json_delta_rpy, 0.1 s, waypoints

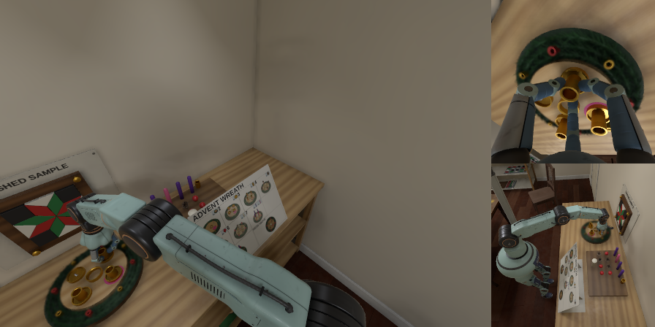R 683 272 73, 10 18 -98, -89 -42 -17, 22, tips 0 -22 147, 14 9 144, -17 9 147. Base. Camera 30 148 782, 56 -57 -60, -71 -70 0

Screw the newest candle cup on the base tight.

{"arm": {"position": {"x": 1.5, "y": 1.5, "z": -1.0}, "rotation": {"roll": 0.4, "pitch": -0.4, "yaw": 1.5}, "grip": 0.06, "thumb": {"thumb_x": 0.0, "thumb_y": 3.1, "thumb_z": -1.0}, "index": {"index_x": -1.0, "index_y": -1.0, "index_z": -1.0}, "middle": {"middle_x": 3.0, "middle_y": -2.0, "middle_z": -1.0}}, "base": {"forward": 0.0, "left": 0.3, "turn_left": 0.0}}
